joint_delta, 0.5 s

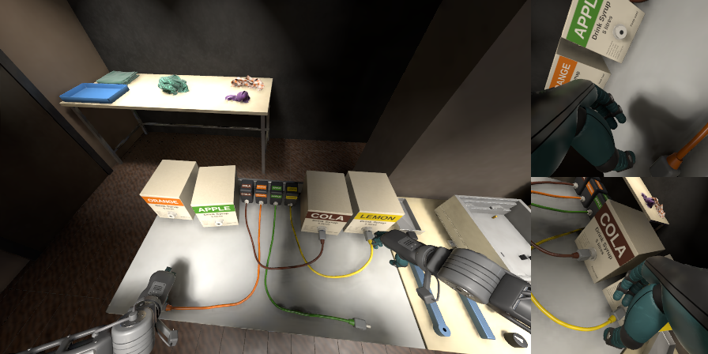R joints 54 94 -73 130 54 -42 23, 436 -370 180, 8 -19 -98, 91 42 -1, 41, tips 16 19 124, 23 75 125, 6 75 125, -10 40 66. L joints 27 80 -74 141 0 -77 65, 342 336 83, 4 45 -89, -99 11 1, 41, tips 15 -19 124, 24 -75 125, 7 -75 125, -10 -41 66. Torso joints 422. Base. Camera 238 2 764, 66 1 -75, 2 -100 0

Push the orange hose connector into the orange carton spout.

R500500500500499499500499t500500500i500500500m500500500r500501499 L488514497498492494527501i501500501m500500500r500500499
